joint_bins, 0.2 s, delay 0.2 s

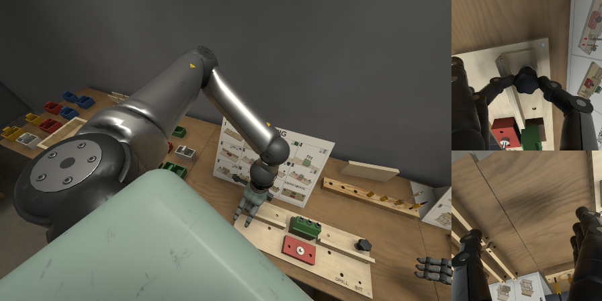R joints 101 59 -125 91 -65 5 31, 519 -432 121, 0 0 -100, 0 100 0, 126, tips 0 -75 145, 23 74 147, 0 74 147, -23 74 147. L joints 90 30 -119 124 -65 -17 6, 365 133 80, 1 0 -100, 100 10 1, 28, tips 0 24 145, 23 -89 140, 0 -22 146, -23 -85 142. Torso joints 853. Base. Head 42 53. Camera 112 49 732, 45 40 -80, 67 -75 0

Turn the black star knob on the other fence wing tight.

130 129 128 129 126 128 128 255 128 128 128 128 128 128 128 128 128 128 128 128 135 126 122 131 133 131 48 27 128 128 128 128 128 128 128 128 128 128 128 128 125 128 128 128 128 128
